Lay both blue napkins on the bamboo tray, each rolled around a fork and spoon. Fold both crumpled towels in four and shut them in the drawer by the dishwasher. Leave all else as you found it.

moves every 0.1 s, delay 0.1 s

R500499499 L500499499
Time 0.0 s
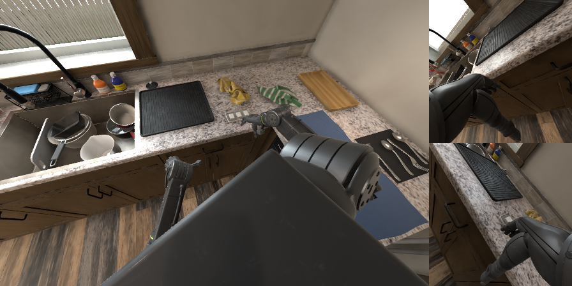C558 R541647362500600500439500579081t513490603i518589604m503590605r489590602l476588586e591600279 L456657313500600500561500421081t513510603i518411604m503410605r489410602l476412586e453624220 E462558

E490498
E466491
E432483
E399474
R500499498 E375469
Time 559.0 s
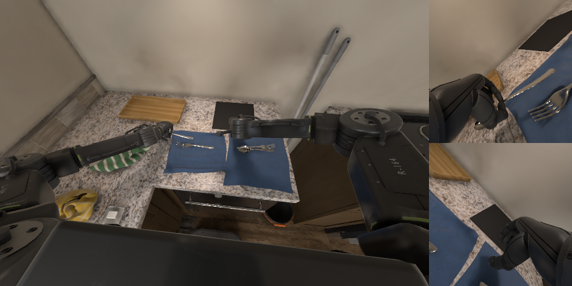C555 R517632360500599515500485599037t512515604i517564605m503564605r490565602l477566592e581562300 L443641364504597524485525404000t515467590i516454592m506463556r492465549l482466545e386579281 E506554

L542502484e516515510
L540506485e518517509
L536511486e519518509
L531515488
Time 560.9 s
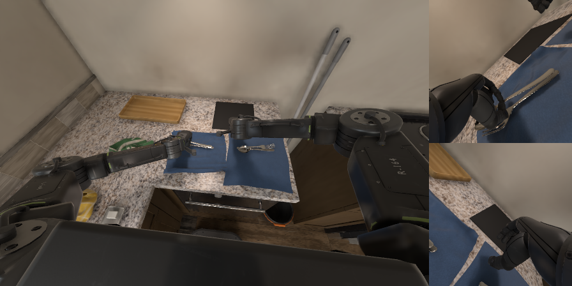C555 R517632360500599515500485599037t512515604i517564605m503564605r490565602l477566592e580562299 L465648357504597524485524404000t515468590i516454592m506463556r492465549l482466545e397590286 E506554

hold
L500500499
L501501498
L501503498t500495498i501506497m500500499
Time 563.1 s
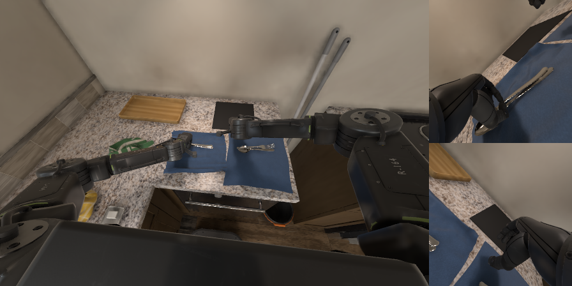C555 R517632361500599515500485599037t512515604i517564605m503564605r490565602l477566592e580562300 L465652356504597524485524404000t516468591i516454592m506462554r491464548l482465544e398592285 E506554

L501501499t500502500i500498500r500500501
Lt500501500i500499500
Lt500503500i500496500m500501502r500500501l500500501
Lt500506500i499493500m500501504r500501503l500501503
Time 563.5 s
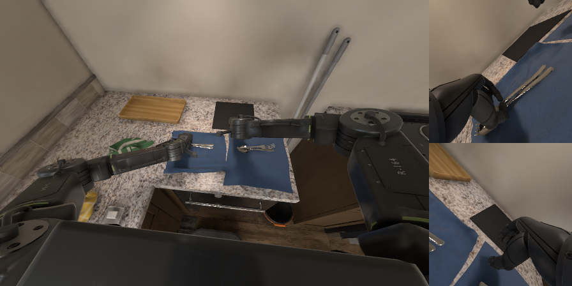C555 R517632361500599515500485599037t512515604i517564605m503564605r490565602l477566592e580562300 L466652356504597524485524404000t515469591i516453592m506462554r491464548l482465544e398592285 E506554

L500500499t499505500m500501506
Lm500500505r500502505l501502504
Lm500500504l500500502
Lt500502500i500498500m500500503l500500501
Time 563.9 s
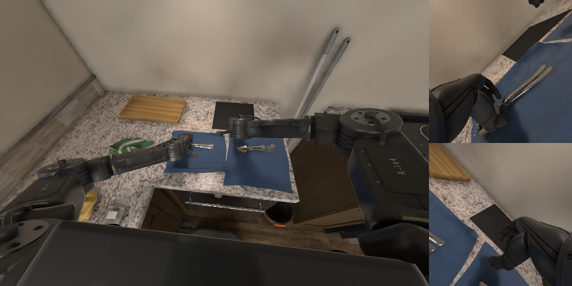C555 R517632361500599515500485599037t512515604i517564605m503564605r490565602l477566592e580562300 L465652356504597524485524404007t515474591i515446592m506463560r491466553l482467548e398592285 E506554

Lr500500502l500500501
Ll501501502
hold
L501497499t500501500
L501494499
L500483499
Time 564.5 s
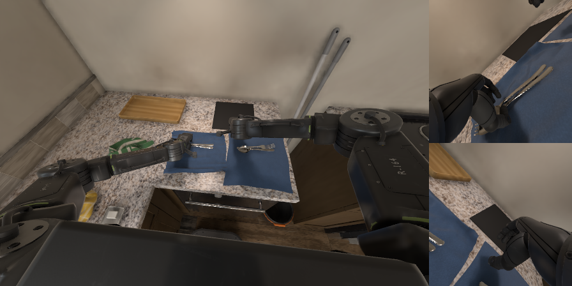C555 R517632361500599515500485599037t512515604i517564605m503564605r490565602l477566592e580562300 L465652356504597524485524404010t515476591i515445592m506463562r491466556l482467550e398592285 E506554

L500469499
L495462504499501500500t500501500i500499500
L486468513497501501500
L476479523493502502500t499503500i499497500
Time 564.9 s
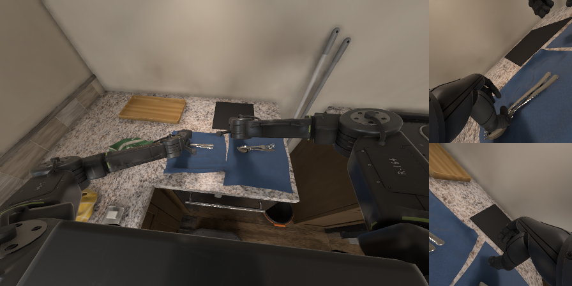C555 R517632360500599515500485599037t512515604i517564605m503564605r490565602l477566592e580562299 L465644357504597524485524404010t515477591i515444592m506463562r491466556l482467550e396589286 E506554

L467487532491503502500
L466491533491503501500
L469494530492503501500e499479512
L478496520494502501500t500501500
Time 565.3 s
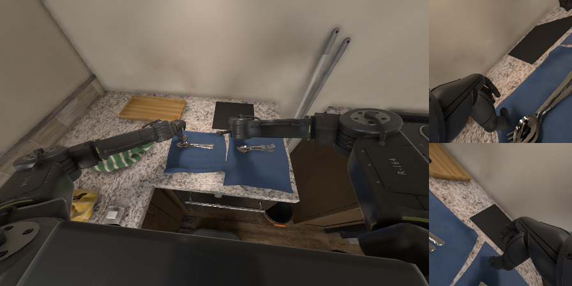C555 R517632361500599515500485599037t512515604i517564605m503564605r490565602l477566592e580562300 L456639366503599515481516403014t514479591i514442592m506463562r491466556l482467550e394581288 E506554

L488498511
hold
hold
hold
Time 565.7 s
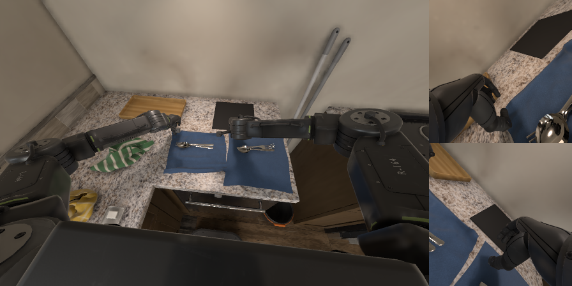C555 R517632360500599515500485599037t512515604i517564605m503564605r490565602l477566592e580562299 L450639371502599510480510403015t514480591i514441592m506463562r491466556l482467550e393578290 E506554

hold
hold
L501499498
L502499498
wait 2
Lt500501501i500499501m500500501
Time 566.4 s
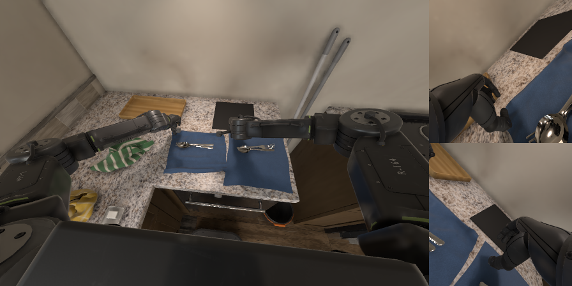C555 R517632360500599515500485599037t512515604i517564605m503564605r490565602l477566592e580562299 L450639371502599510480510403015t514480591i514441592m506463562r491466556l482467550e394578291 E506554

Lt501505507i500492508m499499510r500501504l500500501
Lt500516513i501481513m498488529r500499521l501502512
Lt502523512i502476511m498469539r498477542l499492532
Lt499524505i504480504m499452531r497449541l495465539
Lt498516500m500463515r497449525l493447525
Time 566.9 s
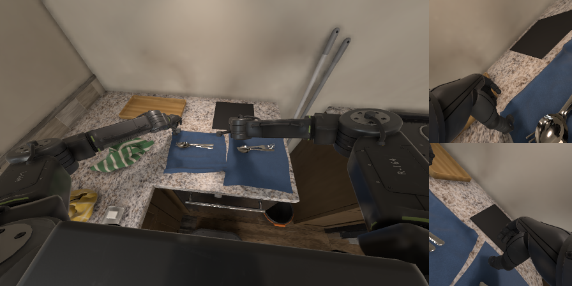C555 R517632360500599515500485599037t512515604i517564605m503564605r490565602l477566592e580562299 L450639371502599510480510403044t515494603i514422605m504454590r491465578l483469564e394578291 E506554

Li502495499m500475503r500468506
Lm500489500r501487499l499477495
Lr501493499l500491496
Ll500494497
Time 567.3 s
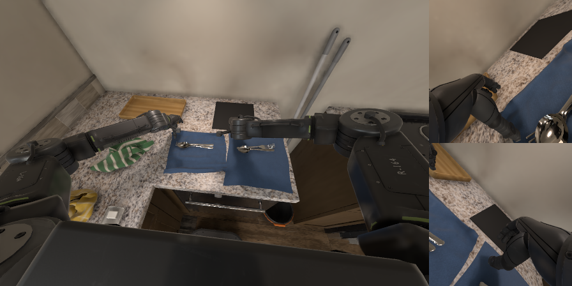C555 R517632360500599515500485599037t512515604i517564605m503564605r490565602l477566592e580562299 L450639371502599510480510403081t513510603i517412605m504413606r489415603l476418589e394578291 E506554

Ll500497498
Ll500499499
Lr500499500
Ll500500501
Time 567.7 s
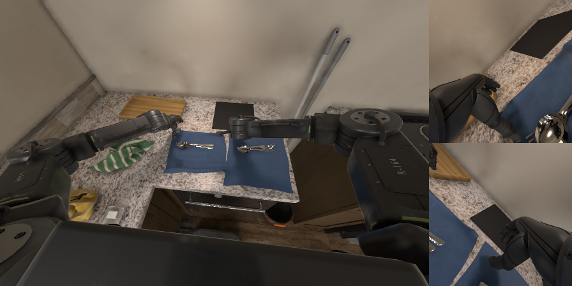C555 R517632360500599515500485599037t512515604i517564605m503564605r490565602l477566592e580562299 L450639371502599510480510403081t512510603i518411604m504411605r489411602l476413586e394578291 E506554

hold
Ll500500501
hold
Lt500499501i500502501m500502500r500502500l500499500
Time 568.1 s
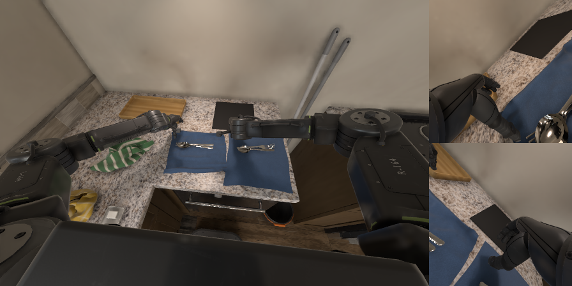C555 R517632360500599515500485599037t512515604i517564605m503564605r490565602l477566592e580562299 L450639371502599510480510403081t512510603i518411604m504411605r489410602l477414587e394578291 E506554

hold
R500500500 L500499499t500495501i500505501m500504500r500505500l500503502
R499501502499500500500 L499499500i500503501m500501500r500504500
R497502503i500499500m500499500l500499500 L498500501t500487503i500507502m500503500r500506500l500504502
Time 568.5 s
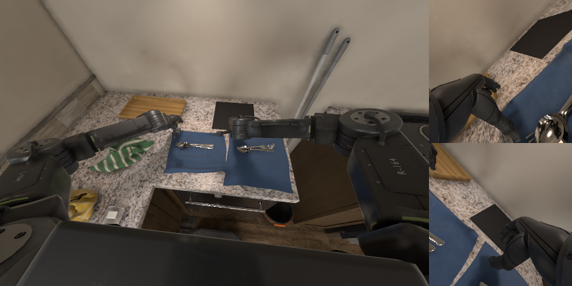C555 R517632361500599515500485599037t512515604i517564605m503564605r490565602l477566592e580562299 L450639371502599510480510403081t512509604i517413605m504413605r489412602l477414587e394578291 E506554

R495503504 L498501502499499501500t500497501i500504500m500504500r500503500
R493504505498500500500t501503500r500499500 L498501502t500494500i500506500m500509500r500504500l500503502
R492506505t500501500 L497501502t500501499i500505499m500505500r500504500l500502501
R491507506497501500500t501502500r500499500l500499500 L496501503499500500500t500495499i500508499m500508500r500509500l500506503
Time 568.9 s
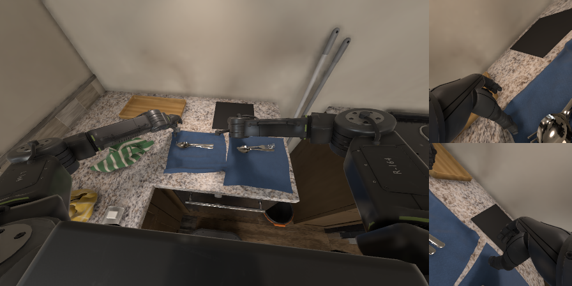C555 R515633362500599513500487599036t512515605i517564605m503563605r490564602l477566592e578563300 L450639372502600509480509402069t512501606i517420606m504418605r490418602l476418589e394578291 E506554

R491508506t500499500i500499500m500499500 L495502503499500500500t500494499i500503500m500505500r500504500
R489508507497501500500t500502500m500499500r500499500l500499500 L495503504498500500500t500491500i500504500m500509500r500507500l500507502
R489509507497501500500t500508499i500497500m500498500l500499500 L494504504498500501500t500497500i500505500m500505500
R487510508497501501500t500502500i500500501m500500501r500498500l500499500 L494504504498500501500t500495500i500510500m500505500r500509500l501506500
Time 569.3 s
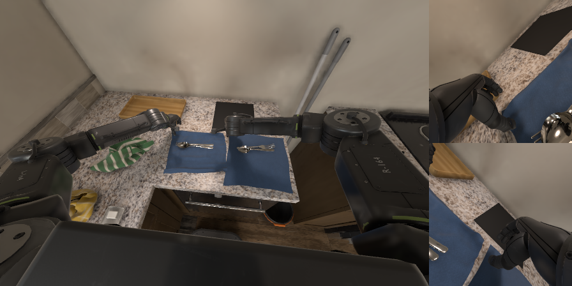C555 R512636365500600510501490600034t513516605i517563605m503563605r490563602l477565592e573565302 L448640373502600508480508402055t512494605i517426606m504426605r490425602l476425592e394578291 E506554

R487512508497501501500t501507499i500496500m500498500l500499500 L493505504498500501500t500498500i500504500m500505500r500505500
R487514508497501500500t500497500i500499500l500498500 L493507503498500501500t500493500i500505500m500505500r500505500l500504500
R486517508497502500500 L493511504497500501500t500492500i500505500m500505500r500505500l500504500
R486517507497502500500t500496500r500499500 L494513503t500492500m500505500r500505500l500505500
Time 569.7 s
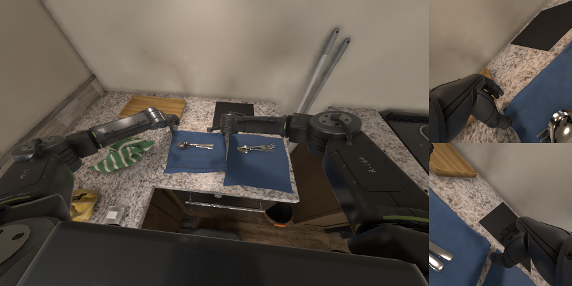C555 R508640367500600506503494600026t513522604i517560605m503561605r490562602l477564592e566568303 L445642375501600505480505402044t512490605i517433606m504433606r490432602l477431592e395578292 E506554

R488515506498502500500 L494512503498500500500t500496500i500504500m500506500r500505500l500504500
R493510504498502500500 L496509501t500496499i500504499m500502499l500504500
R497505501 Lt501486497i500509499m500504499
L500501499500500501500t500499500i500501500m500501500
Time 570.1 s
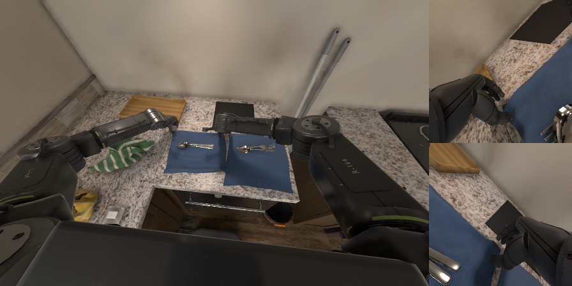C555 R503645370500600502505498600030t513518604i517561605m503560605r490561602l477562592e559572303 L443646376501600502480503402031t513482605i517439605m504439605r490438602l477436592e397579293 E506554

hold
hold
Lt500503500i500498500
hold
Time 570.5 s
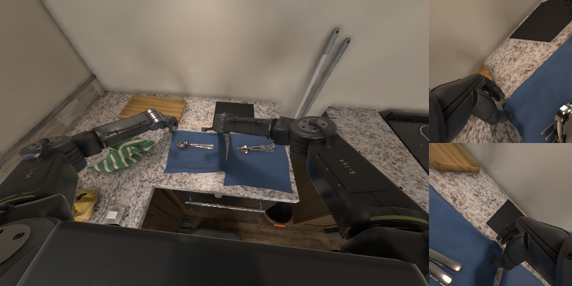C555 R503646370500600502505498600030t513518604i517561605m503560605r490561602l477562592e558572303 L443647376500600502480502402028t512481605i517441605m504440605r490439602l477438592e397579293 E506554

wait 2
R501501499 L502500498
R501504500e495500500 L502502499
R502507501 L502506499
R502509501 L501508500
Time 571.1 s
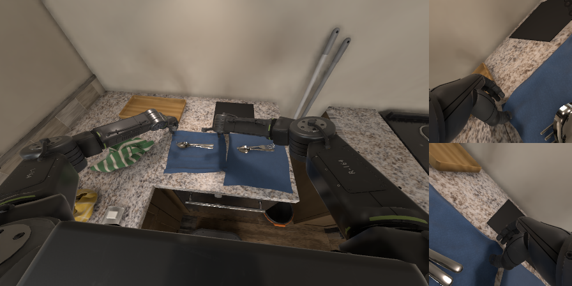C555 R503647370500600502505498600030t513518604i517561605m503560605r490561602l477562592e557572303 L443647376500600502480502402029t513481604i517440605m504440605r490439602l477438592e397579293 E506554

R502510501 L500509500
R502511501 L501509500
R502510501 L501508499
R502509501 L501508499
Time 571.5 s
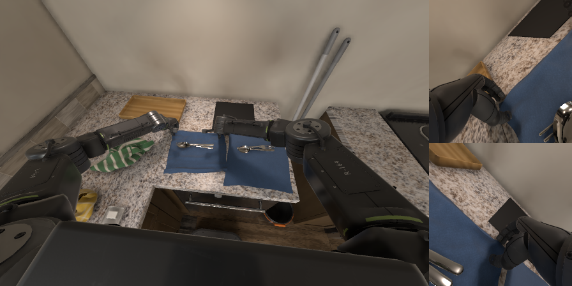C555 R503650371500600501505499600030t513518604i517561605m503560605r490561602l477562592e556574303 L443651377500600502480502402029t513481604i517440605m504440605r490439602l477438592e399580294 E506554

R502507500 L501506499
R501505500 L501504499
L501502499
R501501499t500501500r500498500l500498500
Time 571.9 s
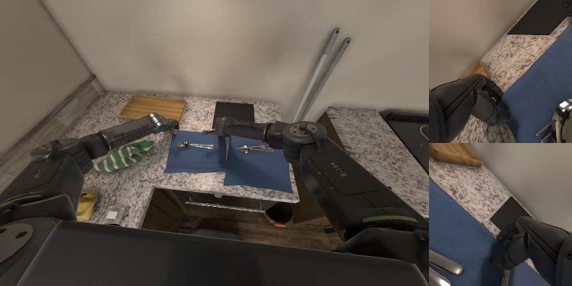C555 R504653372500600502505498600030t513518604i517561605m503560605r490561602l477562592e554576302 L443653377500600502480502402029t513481604i517440605m504440605r490439602l477438592e400582294 E506554

Rt500506500i500497500m500499500r500495500l500495500
Rt501512498i500494499m500497499
Rt501513497i500492498m500496499r500496500l500496500
Rt500508498i500495499r500496500l500496500
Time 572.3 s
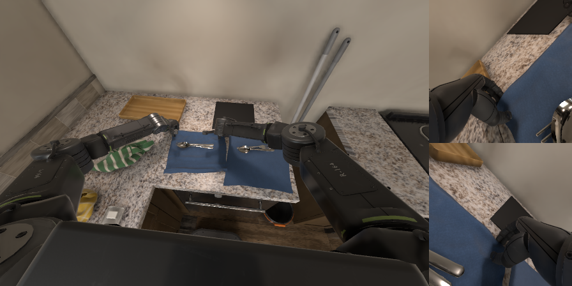C555 R504653372500600502505498600020t513526603i517557605m503559605r490556602l477558592e554576302 L443653377500600502480502402029t513481604i517440605m504440605r490439602l477438592e400582294 E506554

Rt500501500m500498500
Rt499488503i500507502m500503501r500506500l500506500
hold
hold
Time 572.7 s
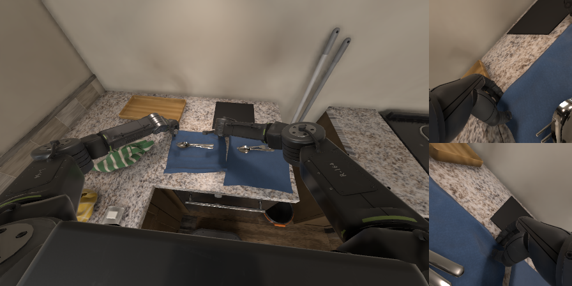C555 R504653372500600502505498600020t513525604i517557605m503558605r490557602l477558592e554576302 L443653377500600502480502402029t513481604i517440605m504440605r490439602l477438592e400582294 E506554

R501500498i500502500 L501500499
R501501498 L501502499
R501502498 L501504499
R501503499 L501504499
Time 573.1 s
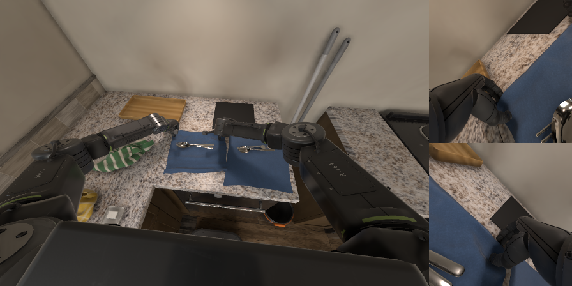C555 R504653372500600502505498600028t513519605i517560605m503560605r490561602l477562592e554576302 L443654377500600502480502402029t512481604i517440605m504440605r490439602l477438592e400582294 E506554

L501505498
Rt500498500 L501504499
hold
hold
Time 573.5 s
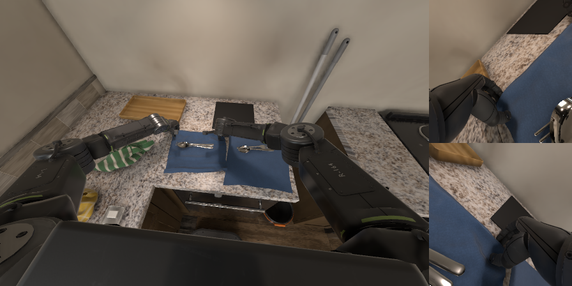C555 R504654373500600501506499600028t513520604i517560605m503560605r490561602l477562592e553577303 L443654378500600502480502402028t512481604i517440605m504440605r490439602l477438592e400583295 E506554

Rt500497500 Lt501501501
hold
R501503499t500497501 L500503499t502501501
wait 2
Lt502502501
Rt500496501
hold
Lt502502500
hold
Rt500495501 L501504499500500500500
Lt502502500
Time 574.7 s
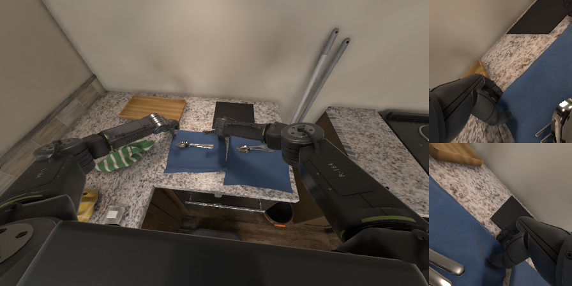C555 R504654373500600501506499600028t513519604i517560605m503560605r490561602l477562592e553577303 L443654378500600502480502402029t512481604i517440605m504440605r490439602l477438592e401582295 E506554

R501502499t500501500i500498500r500495500l500495500 Lt501497500i500502500m500501500r500505500l500505500
Rt500507499i500495499m500498500r500494500l500494500 L501503499t501489498i500506499m500503499r500507500l500506500
R501503499501500500500t500502500i500498500m500499500r500496500l500496500 Lt502479494i500511497m500506498
Rt501510498i500495499m500497500r500497500l500497500 Lt504468487i500516495m500509497l500503500
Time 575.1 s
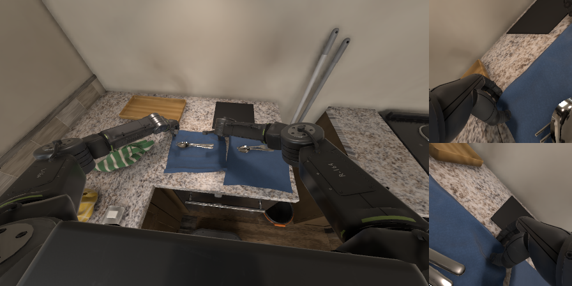C555 R504654372500600501505499600024t512522604i517557605m503559605r490556602l477558592e553577303 L443654377500600502480502402021t513476604i517444605m504442605r490444603l477443592e401582295 E506554

Rt502522492i500489497m500493498r500497500l500497500 Lt503473487i500515495m500509497r500503500l500503500
R502502500501500500500t504532486i500483494m500490497 L501502499501500500500t502486494i500509497m500506499r500503500l500503500
R501501499t504527487i500485495m500491497r500497500l500497500 Lt501490496m500504500r500504500l500504500
R501501499502500500500t502515493i499489496r500497500l500497500 L501503498t501494498i499508498r500504500
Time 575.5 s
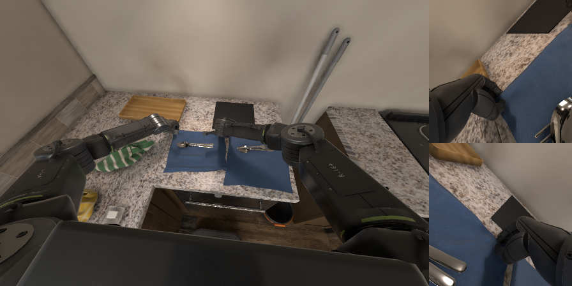C555 R504654372500600502506498600000t514539599i518550603m503552603r490553602l477555592e553577302 L443654377500600503480503402000t514459598i518450603m504450602r490448602l477446592e401583294 E506554

Rt502513494m500495499r500496500l500496500 L501503498501500500500t501495499r500504500l500504500
R501502499t501510495i499489497r500496500l500496500 Lt500499500i499506499m500501500
R501503499501500500500 L500504498501500500500t500497499i499507498m500502500r500502500
R501503499501500500500t502510496m501495499r500498500 Lt500498500i500507499l500502500
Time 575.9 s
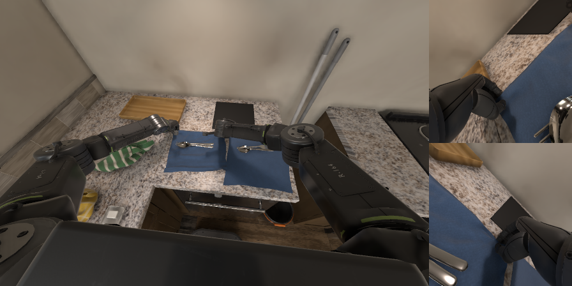C555 R504654373500600504506496600000t513539600i518551604m503551604r490549603l476550592e554577303 L443654378501600504480504402000t514460599i518450604m504451603r490452603l477450592e400583294 E506554

R501503499502500500500t502514493i499487495m501494498l500499500 L500504499501500500500t501491496i500510497m500504499r500501500
Rr500498500l500499500 L500505499501500500500t502488495i500511496m500504499
Rt503520489i499484494m500492497l500498500 L500505498501500500500t503483491i499515494m500506498r500502500l500501500
R501504499501499500500t503521488i499483493 L501504498501500500500
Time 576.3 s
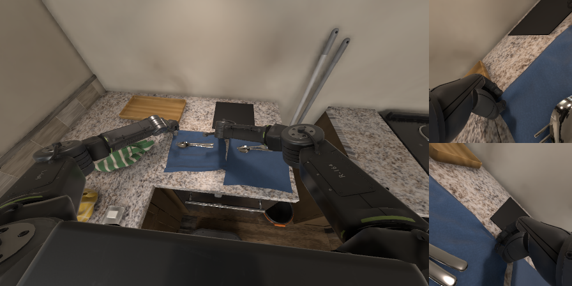C555 R504654373500600506506494600000t514539600i518550604m504551604r490547603l476549592e554578303 L443654378501600506480506402000t514460600i518451604m504452604r490453603l476452592e400583294 E506554

Ri499482493m500491497 Lt503480488i498517493m500507497l500501500
R500503499501500500500t503522487m501491496r500499500 L501504499501500500500t503479487i499518492r500501500l500501500
Ri498481492l501499500 Lm501507497l501501500
Rt503522487m501492496r500498500l501498500 Lr500501500l501501500
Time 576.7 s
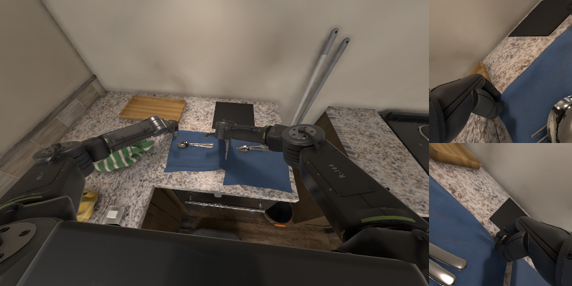C555 R504654373500600507506493600000t514541600i522549605m503548604r490546603l476547592e554578303 L443654378502600508480508402000t511459600i513450605m503453604r490455603l476453592e399584294 E506554

R500504499500500499500 L499504499i503519492
Ri501480492 Ll500501500
Lm500508497
R502503499m501491496 Lt503479487r500501500l500501500
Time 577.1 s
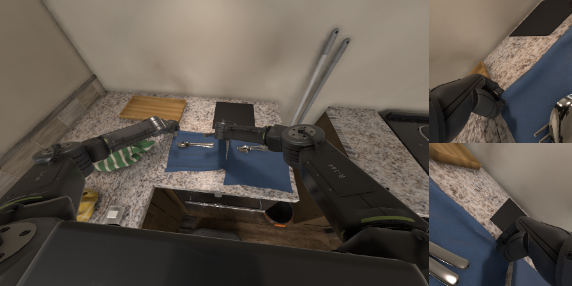C555 R504654373501600508506492600000t511541600i516550605m503549604r490544603l477546592e554578303 L443654378502600508480508402000t515458600i523452605m504453604r490456603l477454592e400584294 E506554

Li493516493m500508497
Ri500480491r500499500 Lr500502500l500501500
Rt506522486
Rm501491496l500499500 Lt503480488l500501500
hold
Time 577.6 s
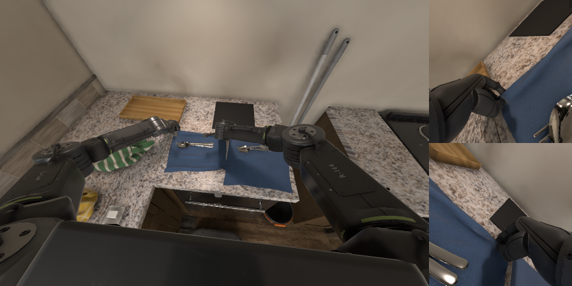C555 R504654373501600508506492600000t512541600i518549605m503548605r490543603l477545592e555578303 L443654378502600508480508402000t514457599i525454604m503455604r490457603l477455592e399584293 E506554

Lm501508496
Lt503479487i491515493r500501500l500501500
R500503499
R500500499500499500500 L501500498500501501500
R499495498501498500500 L501496498i491516493m500509496
R499489497502497500500 L501489497502502500500
R499483494503497500500i498480491 L501482495503502499500l500501500
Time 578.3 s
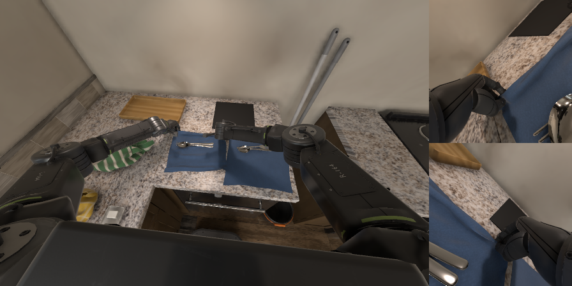C555 R504654372501600508505492600000t513541600i519549605m504548605r490543603l477544592e555577302 L443654377501600508480508402000t515456600i525454605m504454605r490459603l477457592e399584293 E506554

R499480491505498500500t505523486 L501478491505502499500i494520491r500501500
R499479487506499500500 L500478488506501499500t504480486m501510495
R499481484508499500500t505523486m500491496 L500481484508500499500
R499482482509500500500i499479491 L499483482509500498500t505479486i496521490
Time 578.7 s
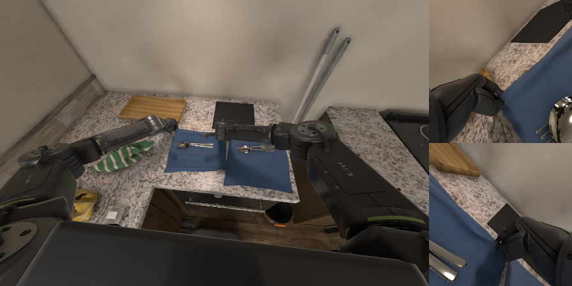C555 R503648370500599513502487599000t512541600i518550605m504548605r490543603l477544592e560575302 L443648375502599513478513403000t512455600i520452606m503454605r490459603l477458592e395582289 E506554

R499487480510500500500r500499500e512496499 L499487479510500498500
R499491478510500500500m501490495l500499500 L498491478510500497500
R499495476511500500500t505524485i499478490 L499494477511500497500
R499497475511500500500 L498497476511500497500m501511495
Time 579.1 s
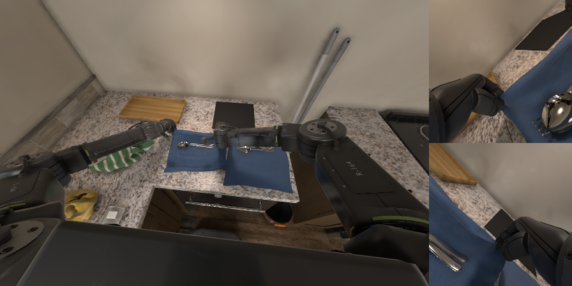C555 R502643364501597524502476597000t512541601i517550606m503548605r490542603l477544592e564573302 L442643369504597523478524405000t512455600i520452606m503453605r490459603l477458592e389582282 E506554

R499498474511500500500 L499498475511500497500
R499500475511500500500t505524485 L498499474510500498500
R498502475511500500500 L499502475510501498500l500501500
R498506476510500500500e498512496 L498505475510501498500
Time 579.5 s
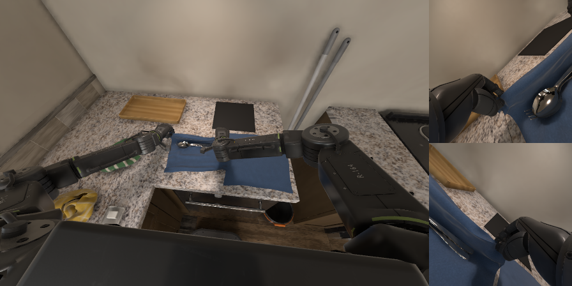C555 R502642357501593536502464593000t512541601i519549606m503548605r490542603l477544592e567576300 L442642362507593535480536409000t512456600i520452606m502454605r490460603l477458592e385585273 E506554

R498509477509500500500m501489495r500499500e497513495 L499509477509500498500
R498512479507500500500e498519492 L499512479508500498500
R499513482e500521490 L499513482
R500513486e500520490 L500513486
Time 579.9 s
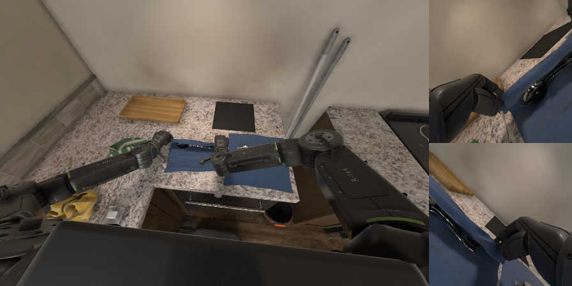C555 R501644350501589546502454589000t512541601i519549606m504548605r490541603l477544592e567581299 L441644355509589545480545413000t512456600i520452606m502454605r490460603l477459592e383588265 E506554

R501511490 L500511490
R501509493 L500509493
L500506496
R500502497 L500502497
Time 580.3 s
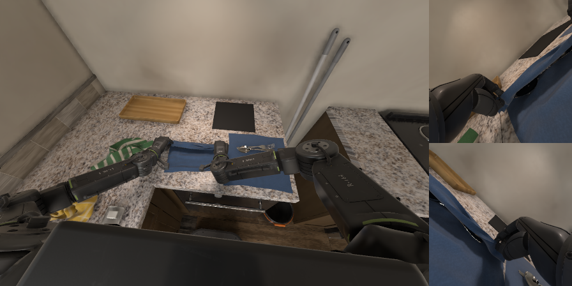C555 R501649346501588547502453588000t513541601i519549606m504548605r490541603l477544592e567586296 L441649351510588546480547414000t512456600i520452606m502454605r490460603l477459592e383590262 E506554

hold
hold
R501500499 L501499499
hold
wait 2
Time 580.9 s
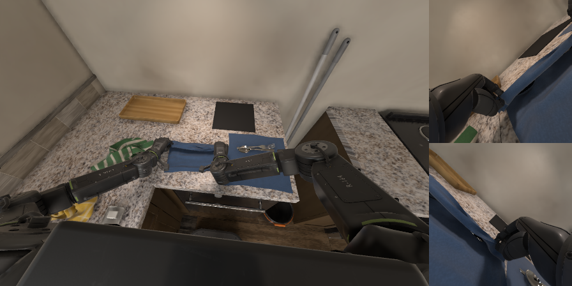C555 R501649346501588547502453588000t513541601i519549606m504548605r490541603l477544592e567587296 L441649351510588546480547414000t512456600i520452606m502454605r490460603l477459592e383591262 E506554

R501500498 L501500498
R501502497 L501502497
R501504495 L501504496
R501505495 L500505495
R501505495 L500504496
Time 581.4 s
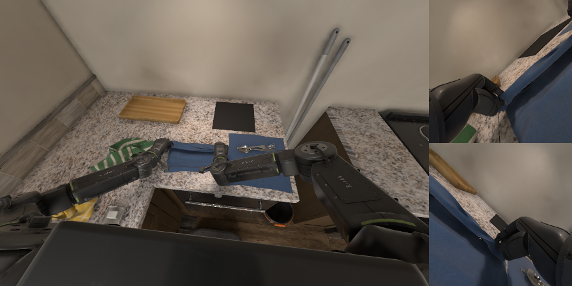C555 R501650345501588547502453588000t513541601i519549606m504548605r490541603l477544592e567587295 L441650350510588546480547414000t512456600i520452606m502454605r490460603l477459592e383591261 E506554

L501503496
Le500499503
L501500498
hold
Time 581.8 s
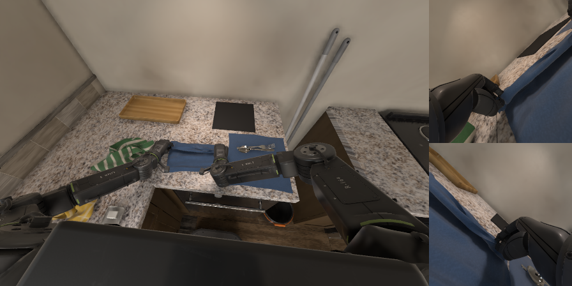C555 R501652345501588547502453588000t513541601i519549606m504548605r490541603l477544592e567588295 L441651350510588546480547414000t512456600i520452606m502454605r490460603l477459592e384592261 E506554

hold
hold
Rt504519489i497482492m500491495r500501500 Lt504484491i496518492m502509496r500499500l500499500
Rt502505498i498490496m499496498r500505500l499504500 Lt502498499i497510496m501504498r500496500l500496500
